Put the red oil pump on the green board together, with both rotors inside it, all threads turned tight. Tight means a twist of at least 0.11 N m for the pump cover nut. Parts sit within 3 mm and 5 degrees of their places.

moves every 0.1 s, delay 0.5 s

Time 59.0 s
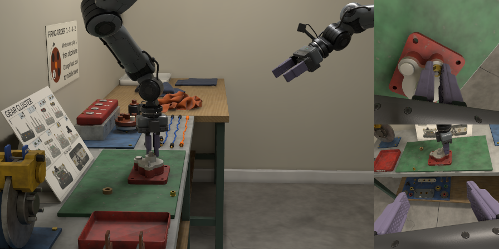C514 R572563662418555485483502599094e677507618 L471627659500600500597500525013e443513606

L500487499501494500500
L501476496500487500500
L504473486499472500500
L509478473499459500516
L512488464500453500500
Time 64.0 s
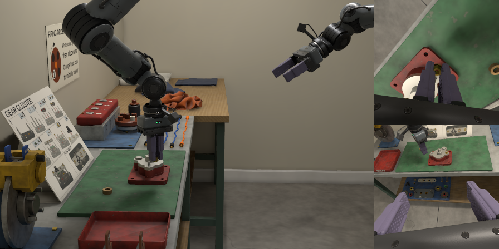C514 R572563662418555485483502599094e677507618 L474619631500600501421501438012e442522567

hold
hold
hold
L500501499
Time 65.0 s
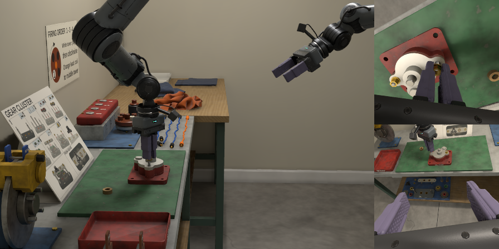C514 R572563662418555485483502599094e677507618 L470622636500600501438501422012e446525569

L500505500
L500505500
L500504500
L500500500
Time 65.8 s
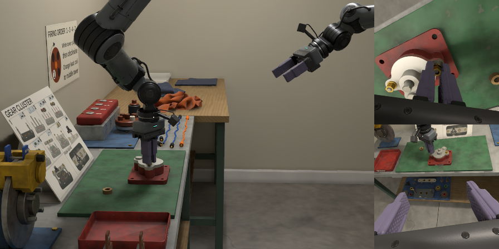C514 R571563662418555485483502599094e677507618 L470625636499600501438500422012e447526569

hold
L500500500500522500500
L500500500500544500500
L500500500500552500500
L500500500500553501500
L500500500500553501500
L501500500499553501500
L501500500499552501500
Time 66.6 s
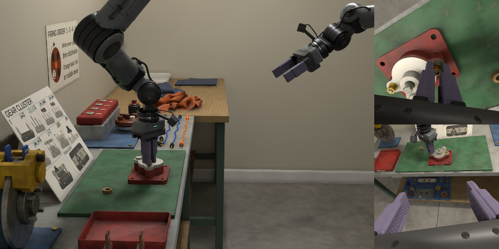C514 R571563662418555485483502599094e677507618 L470625636500600501421500438012e443523572

L501500500500552501500
L501500500500553500500
L501500500499553500500
L501500500500553501500
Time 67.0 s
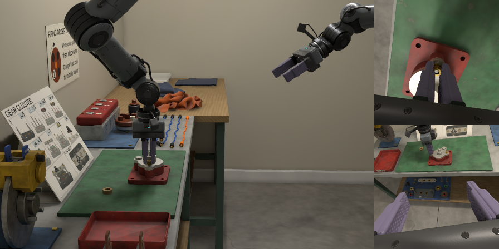C514 R571563662418555485483502599094e677507618 L470625636500600501401500514012e438518579

L501500500500553500500
L501500500499553500500
L501500500500552501500
L501500500500553500500
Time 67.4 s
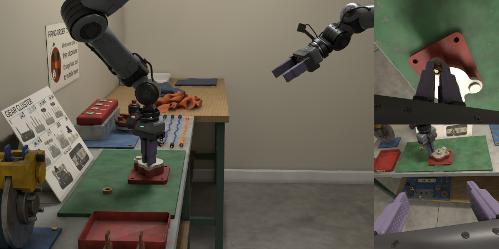C514 R571563662418555485483502599094e677507618 L470625636500600501441499581012e435513584

L501500500499553500500
L501500500500553500500
L501500499500553500500
L501500499500553501500
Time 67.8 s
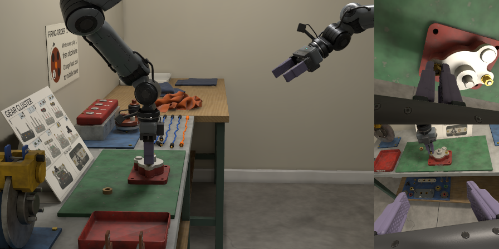C514 R571563662418555485483502599094e677507618 L470626636499600501518500598012e433510588

L501500499500552501500
L501500499499553500500
L501500499499553500500
L501500499499553500500
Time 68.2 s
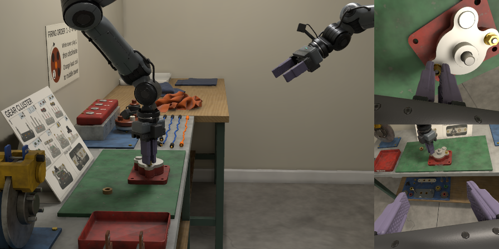C514 R571563662418555485483502599094e677507618 L470626636500600501583500555012e432507592

L500500499499553501500
L500500499500553501500
L500500499500549500510
L500500500499531500508
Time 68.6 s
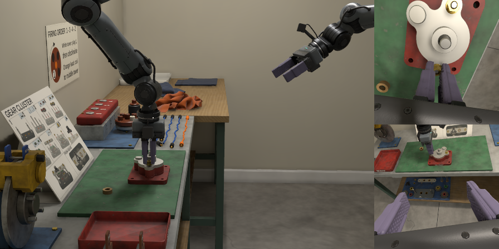C514 R571563662418555485483502599094e677507618 L470626636500600501598501478012e432505596

hold
L500500500500501500500
hold
L500500500
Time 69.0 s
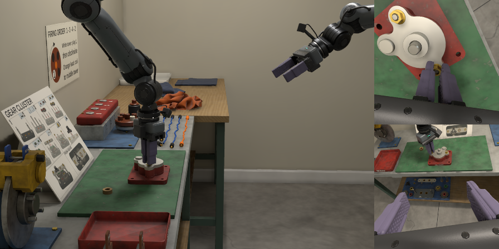C514 R572563662418555485483502599094e677507618 L470626636499600501553501415012e432502598

hold
hold
L500500500500477500500
L500500500500454500500
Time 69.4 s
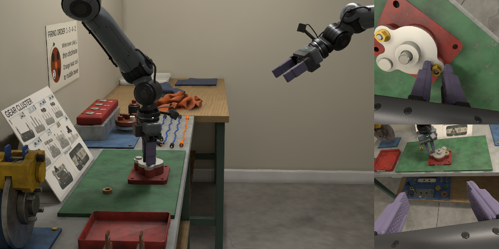C514 R572563662418555485483502599094e677507618 L470626636500600501536501407020e432502599

L500500499500446500500
L500500500500445500500
L500500501501444500500
L500500500501445500500
L500500499500445499500
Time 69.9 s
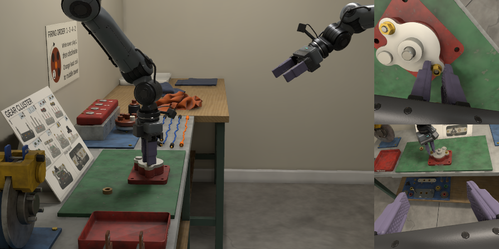C514 R572563662418555485483502599094e677507618 L470626636500600500566501425020e432503598

L500500500500445499500
L500500501500445500500
L500500500500445500500
L500500500500445500500
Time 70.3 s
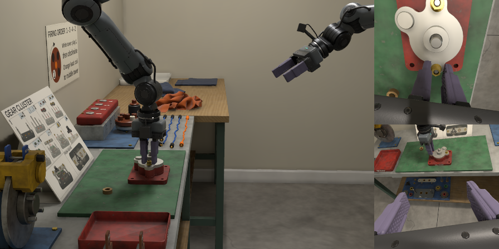C514 R572563662418555485483502599094e677507618 L470626636499600501600501499020e432506594

L500500500500445500500
L500500500501445500500
L500501500501445500500
L500500500500445499500
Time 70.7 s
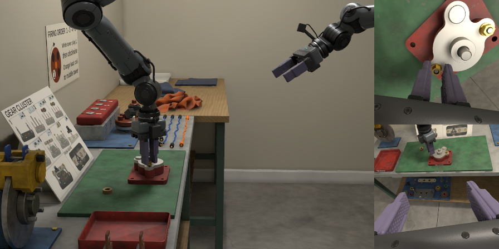C514 R572563662418555485483502599094e677507618 L470626636500600500568500574020e433508590

L501500500500446499500e504507492
L500500500500445500500
L500500500500445500500
L500500499500445499500
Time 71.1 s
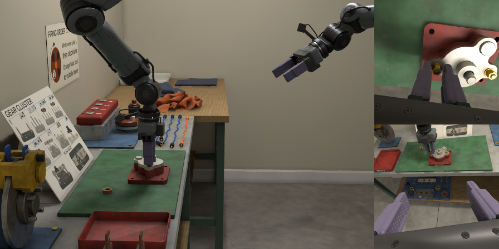C514 R572563662418555485483502599094e677507618 L470626636499600501490499600020e434512586

L500500500500445500500
L500500500500445500500
L500501500500445500500
L499501500500445500500
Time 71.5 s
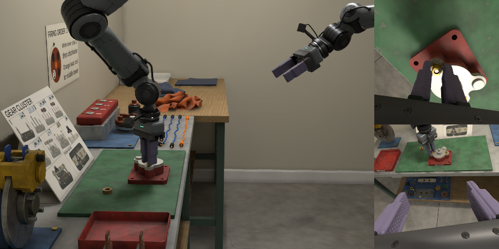C514 R572563662418555485483502599094e677507618 L470626636500600501420499560020e436515582

L500500500501447500480
L501500500501457500500
L500500500500470500500
L499500501500484500500
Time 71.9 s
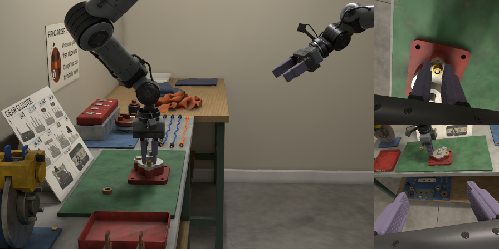C514 R572563662418555485483502599094e677507618 L470626636500600500402500480020e441521575

L500500501500498500500
L500500500500522500500
L501500500500543500500
L501500500500551500500
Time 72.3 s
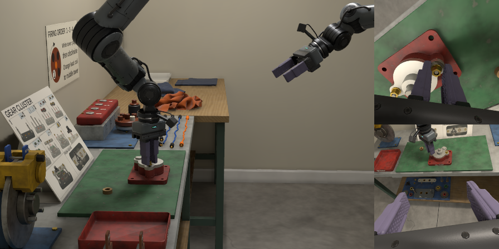C514 R572563662418555485483502599094e677507618 L470626636499600501434500425020e447526570

L501500500500553500500
L501500500500553500500
L501500500500553501500
L501500500500553501500
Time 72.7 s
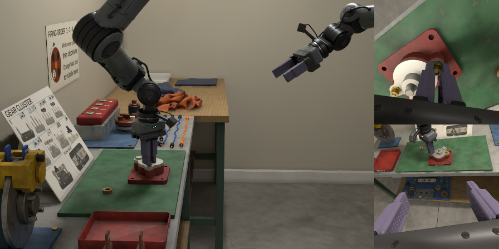C514 R571563662418555485483502599094e677507618 L470626636499600501416500446012e444524572

L501500500499553501500
L501500500499552500500
L501500500500553500500
L501500500500553500500
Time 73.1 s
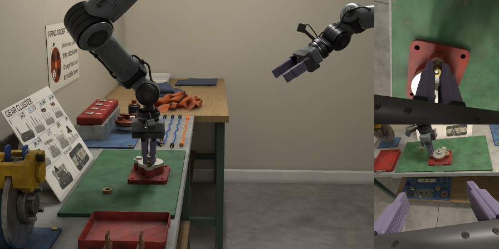C514 R571563662418555485483502599094e677507618 L470626636500600501403499524012e438518578

L501500500500553500500
L501500500500553500500
L501500500500552501500
L501500500500552501500
